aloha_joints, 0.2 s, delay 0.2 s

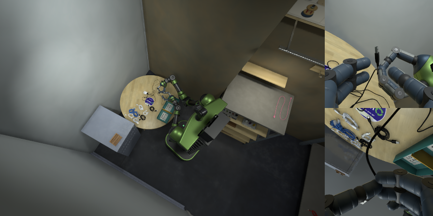R joints 12 28 88 81 -89 155, 607 -115 203, -20 78 -59, -67 -55 -50, 0, tips 0 -4 129, 12 4 130, -12 4 130. L joints -56 5 101 -106 -35 -147, 544 -116 227, 97 25 -1, 21 -78 59, 25, tips 0 22 145, 12 -20 147, -12 -21 147. Torso joints 282. Base. Camera -14 525 1984, 24 -27 -93, -73 -69 1
[-0.969, 0.084, 1.758, -1.851, -0.604, -2.557, 0.20, 0.000, 0.022, 0.145, 0.012, -0.020, 0.147, -0.012, -0.021, 0.147, 0.203, 0.484, 1.527, 1.419, -1.555, 2.713, 0.00, 0.000, -0.004, 0.129, 0.012, 0.004, 0.130, -0.012, 0.004, 0.130, 0.282, 0.000, 0.000, 0.000]

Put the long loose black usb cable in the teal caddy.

[-0.859, 0.098, 1.774, -1.801, -0.485, -2.452, 0.20, 0.000, 0.022, 0.145, 0.012, -0.020, 0.146, -0.012, -0.021, 0.146, 0.203, 0.484, 1.527, 1.419, -1.555, 2.713, 0.00, 0.000, -0.002, 0.128, 0.012, 0.003, 0.129, -0.012, 0.003, 0.129, 0.282, 0.000, 0.000, 0.000]
